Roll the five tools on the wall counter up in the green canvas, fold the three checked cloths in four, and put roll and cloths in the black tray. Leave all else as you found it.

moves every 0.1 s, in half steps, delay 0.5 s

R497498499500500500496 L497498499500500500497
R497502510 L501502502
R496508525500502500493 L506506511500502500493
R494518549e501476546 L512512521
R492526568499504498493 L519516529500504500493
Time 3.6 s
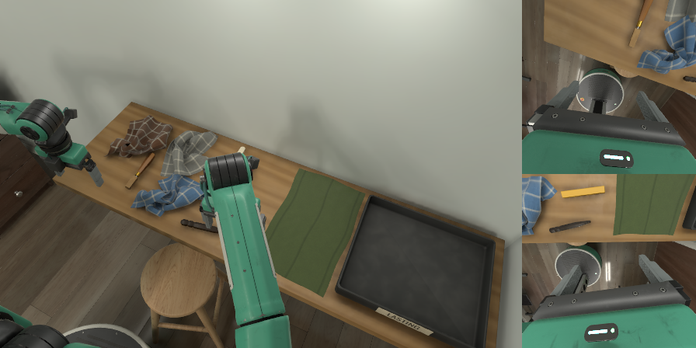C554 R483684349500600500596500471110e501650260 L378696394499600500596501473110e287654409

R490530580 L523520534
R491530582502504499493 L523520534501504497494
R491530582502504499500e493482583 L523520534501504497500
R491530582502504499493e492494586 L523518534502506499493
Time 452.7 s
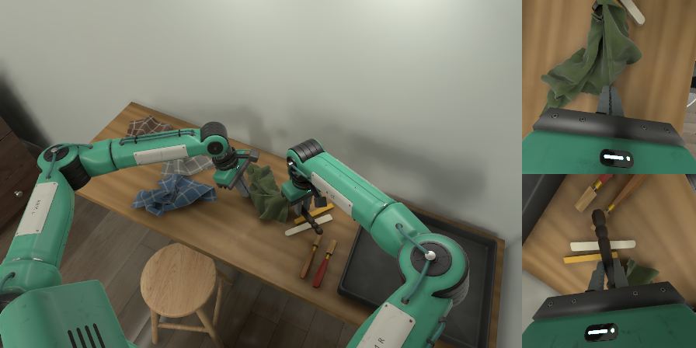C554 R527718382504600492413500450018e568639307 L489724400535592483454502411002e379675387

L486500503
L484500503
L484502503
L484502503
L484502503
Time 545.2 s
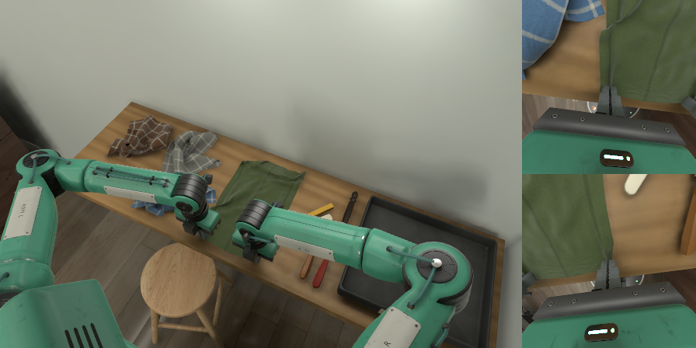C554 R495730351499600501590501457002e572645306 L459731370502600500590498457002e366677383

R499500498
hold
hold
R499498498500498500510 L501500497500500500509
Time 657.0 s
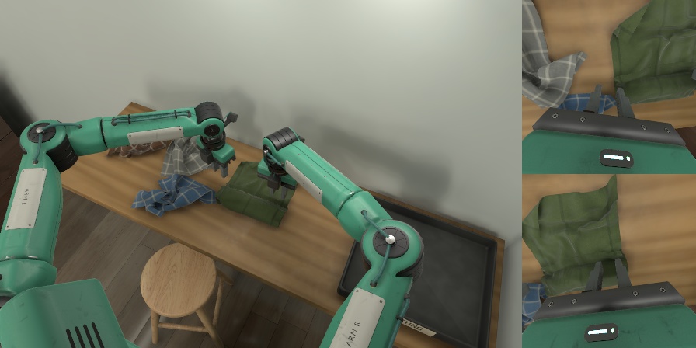C554 R511720397500600500590500456024e557647317 L469719416504600498576496435028e378656387

L507502495500492500500
hold
L499498498500500500500
hold
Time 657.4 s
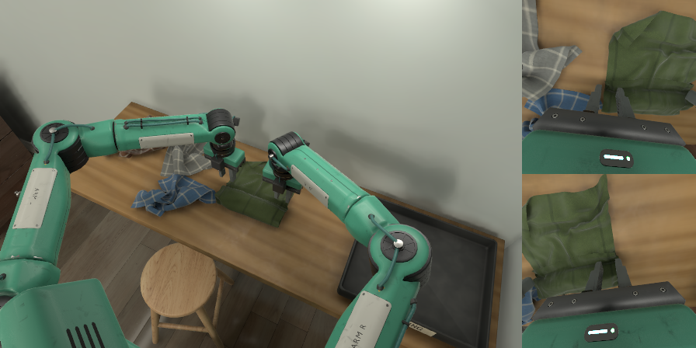C554 R514722395500600500590500456024e560648315 L475722414501600500588499453028e384657388

R499500498500500500503
R497508499 L499506496
R494518502502500499504 L499518496e509504501
R495526504 L497526499
R495528504500500500500 L497526499
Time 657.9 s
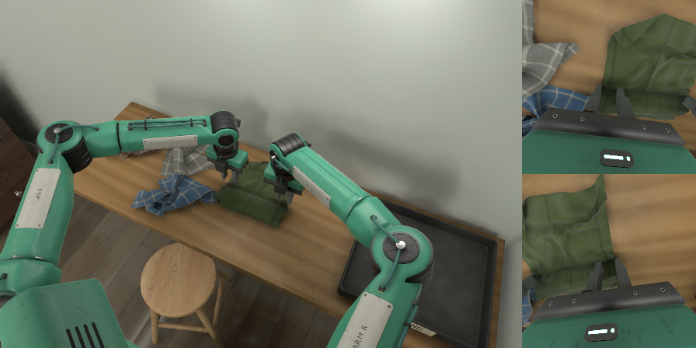C554 R515722395500600500590500456024e561648315 L476723413500600500590500457028e386657388

R498524501 L499524496
R499520498 L501520497
R499514496 L501514497
R499510496e496504501 L499508498
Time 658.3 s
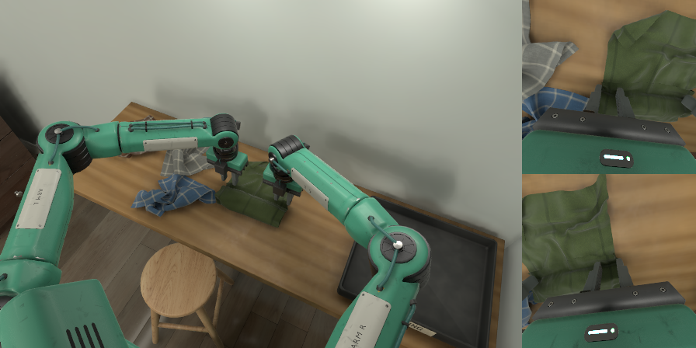C554 R514725395500600500590500456028e560649315 L476726413500600500590500456028e386658388

L499504498500500500497
hold
R501500497
L501498497
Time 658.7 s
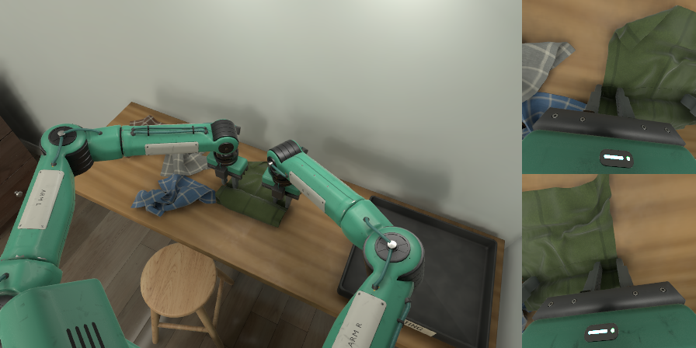C554 R514730396500600500590500456028e559653317 L475731413500600500590500456028e386660388

hold
hold
hold
hold
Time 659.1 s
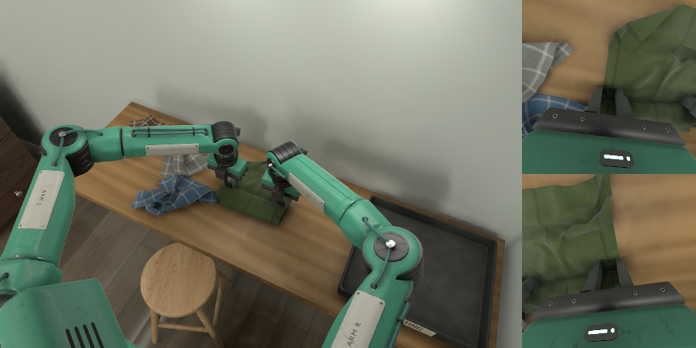C554 R513731396500600500590500456028e558653317 L475732413501600500590499456025e386661388

R501500497500500500495 L499498498500500500497
hold
hold
hold
R501500497500500500495 L501498497500500500495
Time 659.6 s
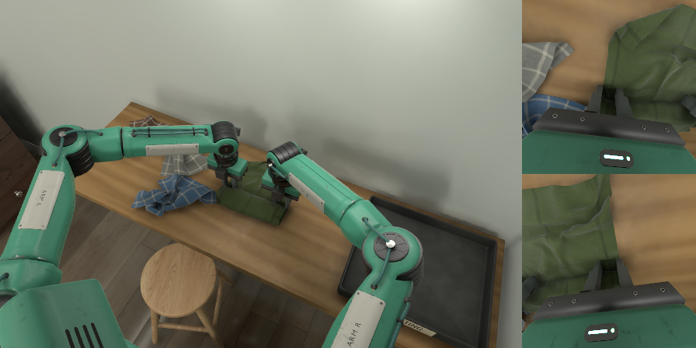C554 R513731396500600500590500456028e558653317 L475732413500600500590499456025e386661388

hold
hold
hold
R501500497500500500495 L499498498500500500496
hold
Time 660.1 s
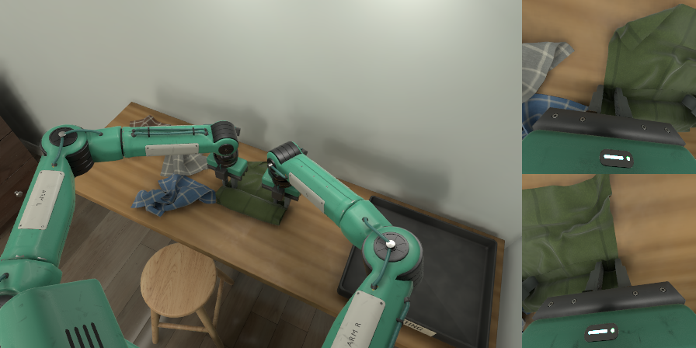C554 R514731396500600500590500456024e559653317 L475732413501600500590499456022e386661388

hold
hold
R501500497500500500496 L499500498503500501496
hold
R503500497500500500497
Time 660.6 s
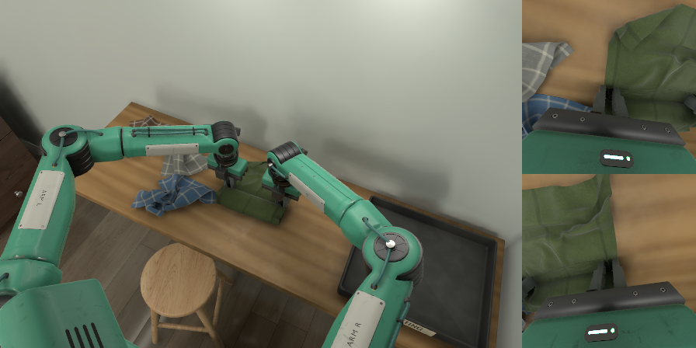C554 R514731396500600500590500456014e558653317 L475732413501600500590499456013e386661388

hold
R502500495499500498497 L497500499500500500497
hold
R507502495499500498505 L496500499501500502503
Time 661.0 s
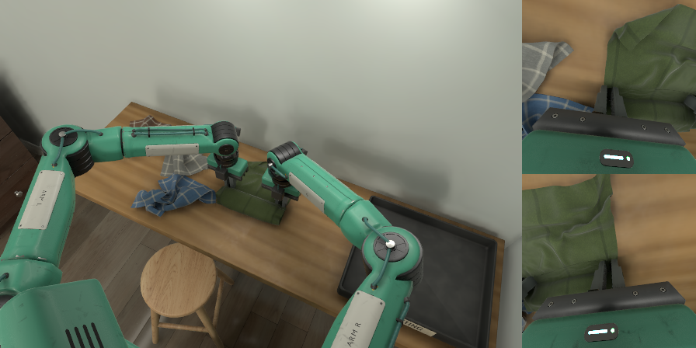C554 R513731396500600500590500456011e558653317 L475732413501600500590500456009e386661388

hold
R507500495499500498497 L496500499501500502497
R501498497500500500500 L501498497500500500500
L501498497500500500505
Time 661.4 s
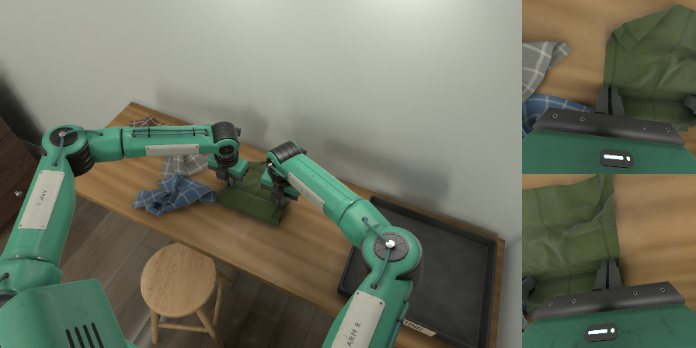C554 R513731396499600500590500457003e558653317 L476732413502600500590499456004e386661388

R505500496500500500505
L497498499501500502497
hold
R501498497499500498500
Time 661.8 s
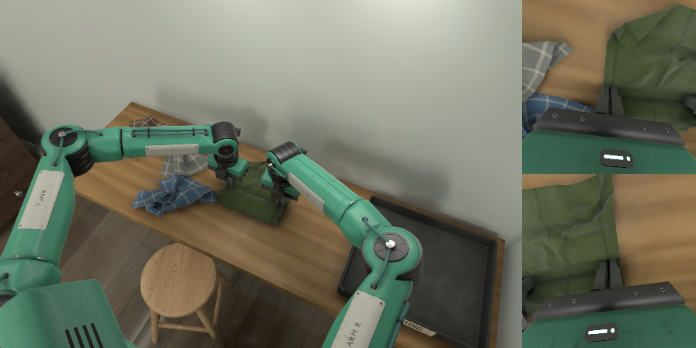C554 R513731396499600500590501457002e558653317 L476732413502600500590499456003e386661388

L498500501500500500504
hold
L497498499
R503500497500500500497 L499498498503500501497
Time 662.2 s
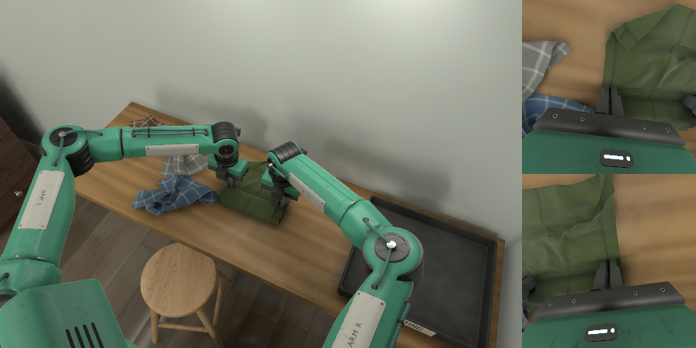C554 R513731396498600500590501457006e559653317 L476732413501600500590499456003e386661388

hold
R501498497 L501498497
R501498497
R499498498 L501498497
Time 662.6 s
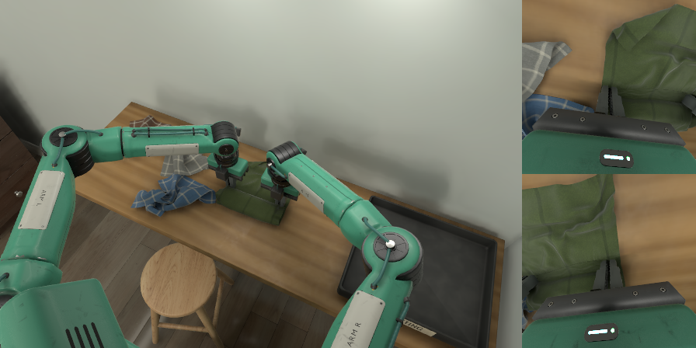C554 R513731396499600500590501457005e558653317 L476732413502600499590498456005e386661388

R499498498499500498504
R497498499 L503498497500500500504
hold
hold
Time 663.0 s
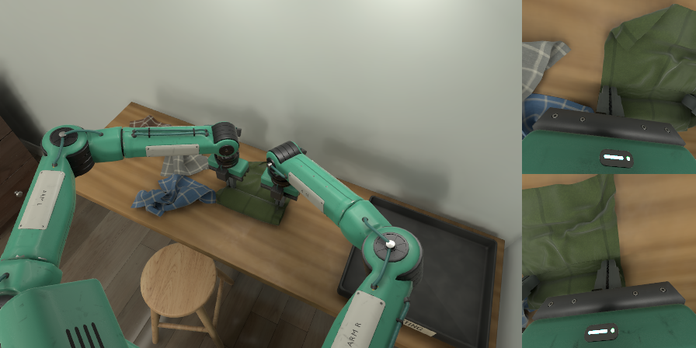C554 R512731396499600500590501457002e558653317 L476732413502600500590499456003e386661388

hold
hold
hold
R501496497 L501494497
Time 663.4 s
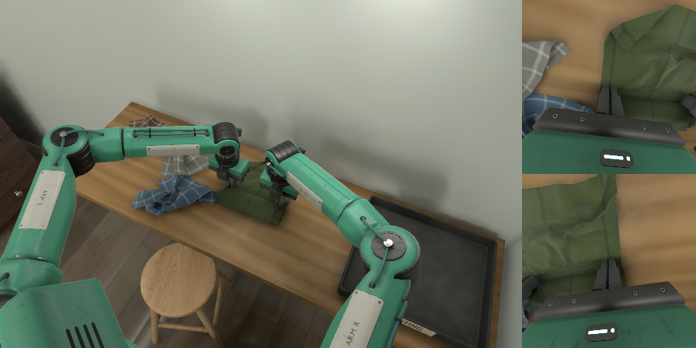C554 R512731396499600500590500457002e558653318 L477732413501600500590499456003e387661388

R501492497 L501490497501500502500
R501486497 L499484498
R502482499 L500482500
R502482499501500497500 L500482500
R499484498 L500484500501500502500
R499488498 L499488498
R501492497 L499490498
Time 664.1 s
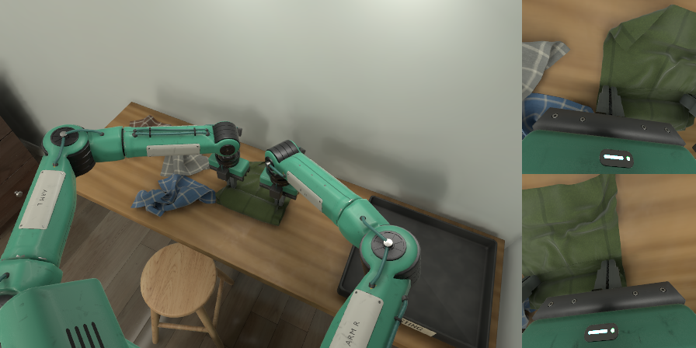C554 R512730397499600500590500457002e558652317 L477731413501600500590499456003e387660388

hold
hold
hold
R500486494 L499488496
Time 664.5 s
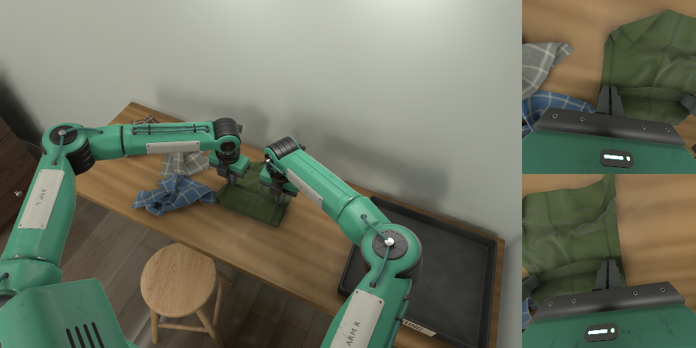C554 R512727397501600500590499457002e557651317 L477728413500600501590500456003e387659388

R497474492 L498474494
R495460487 L496460489
R491454480 L493454481
R489452474504500499500 L490452476504500499500e484476497
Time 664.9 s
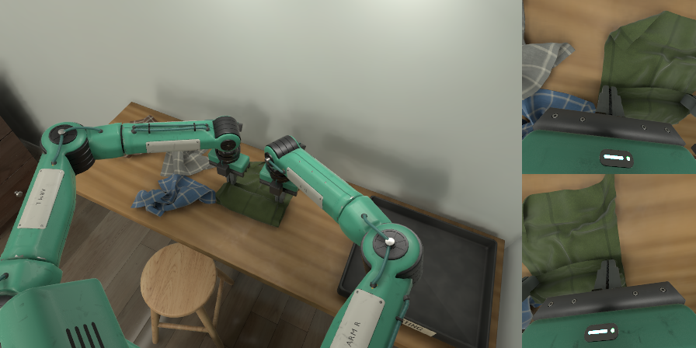C554 R512726397501600500590500457002e557650317 L477727413500600501590500456003e387659388

R486456471509500495500 L486456471508500497500e477470495
R484460465511500494500 L484462465511500494500e468476494
R482468462513500493500 L482468460513500493500
R479474459513500493500 L481474458513500493500
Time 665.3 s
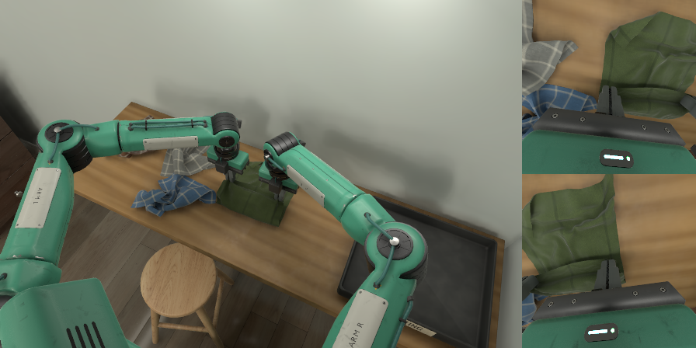C554 R511720395501600500590499457002e559646316 L476720411500600501590500456003e386656388

R478478455513500495500 L480478454513500493500
R478484455515500495500e509468482 L479486452513500493500
R480490454514500493500 L479490452514500493500
R480498454513500493500 L480498454515500495500
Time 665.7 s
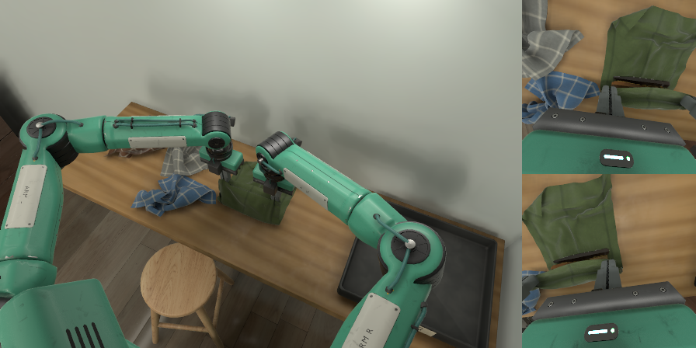C554 R508712388505600508590499457002e562639312 L473712405504600508590500456003e378650386

R478508455513500493500 L480508454513500493500
R478516457513500493500 L480518456513500493500
R479522459513500493500 L481522458513500493500
R482526460515500495500 L482526460515500495500e482510498
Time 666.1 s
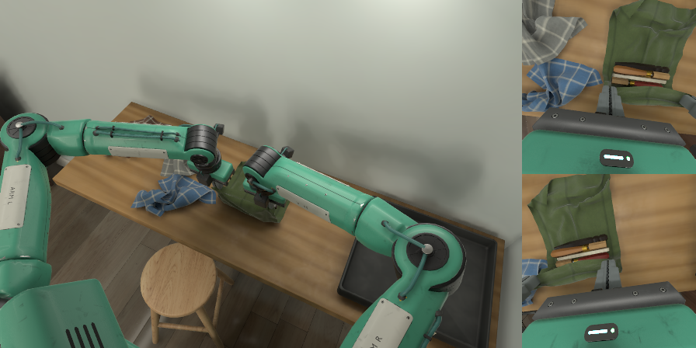C554 R504709380509598517590499456002e564633308 L469709397508598517590500456003e372649385

R482528462517498494500 L483528464514500493500e486510496
R486530465516498492500 L486532465514500493500
R484536467516500492500 L484536467516500492500
R486538471516502492500e478510522 L486538471518500491500
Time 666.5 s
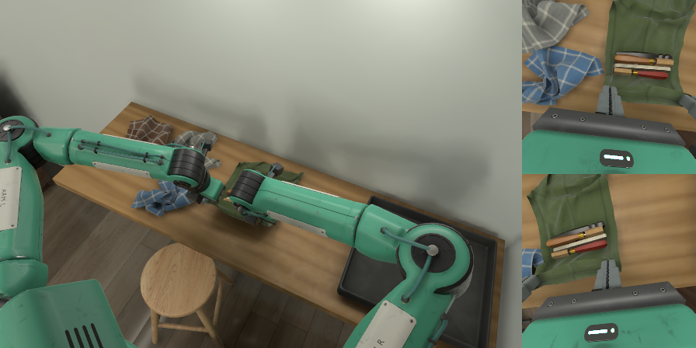C554 R500711371514596526590499456002e565629306 L465712388513596527590500456003e366650384

R488540472516500492500e474512524 L488538472518500491500
R490536476516500492500 L491536474514500493500
R492532477514500493500 L492532477513500493500
R495522485511500494500 L495522485511500494500
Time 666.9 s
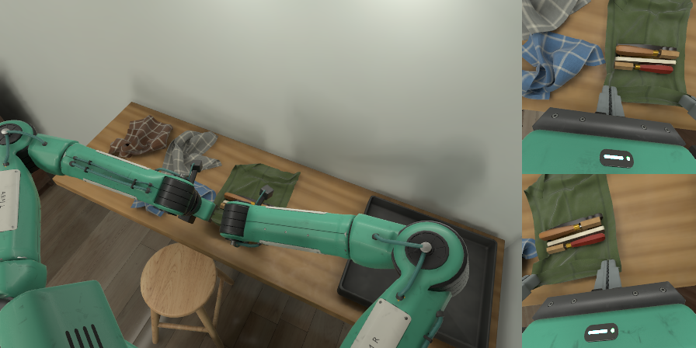C554 R496719363519590538590500457002e562629308 L461720380518590538590500456003e362654383

R496516489507500495500 L497514491509500497500
R497508492504500499500 L499508492
hold
L501498497
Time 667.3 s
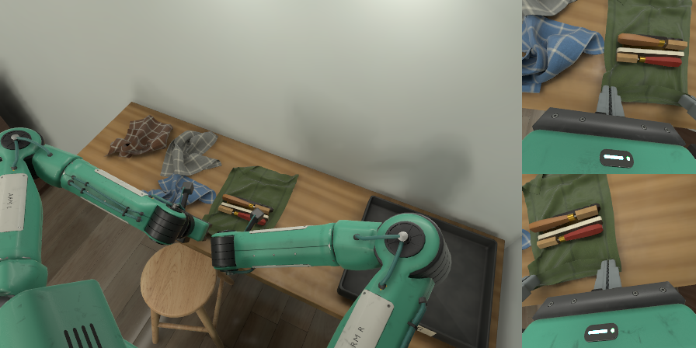C554 R494726359524585547590500456002e559631311 L458727376523585548590500457003e362658383

hold
hold
hold
R501498497502500499510 L501498497500500500510
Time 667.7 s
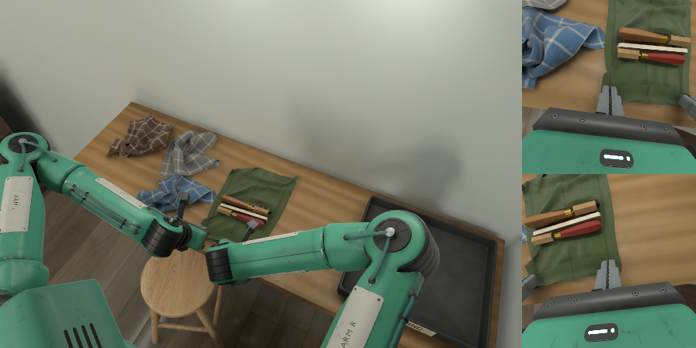C554 R493729357526582551590499456002e556634314 L458730374525582552590501456003e363663384

R501500497502500499506 L501498497500500500506
R501500496500500500500
hold
R501498497500500500508 L499500496500500500507
hold
